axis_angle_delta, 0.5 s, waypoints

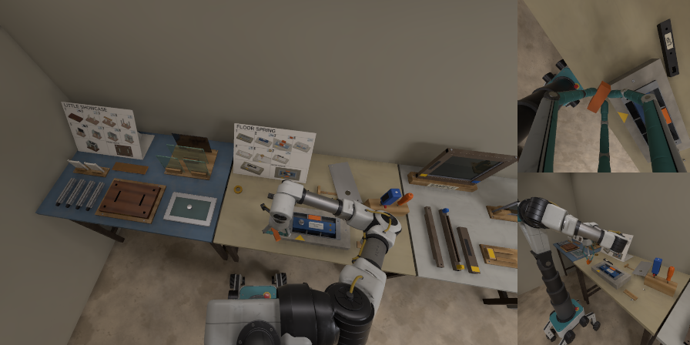R 339 -91 120, 0 0 -100, 35 -94 0, 20, tips 0 -22 199, 11 8 198, -11 8 198. Base. Camera 49 -8 1159, 50 0 -87, -1 -100 0

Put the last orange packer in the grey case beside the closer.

position: 0.7 -8.6 7.8; rotation: 0.00 0.01 1.00 31.4; gripper: 0.3; thumb: 0.0 1.0 -0.2; index: -0.7 -0.6 -0.2; middle: 0.7 -0.6 -0.2
base: 0.0 0.0 0.0
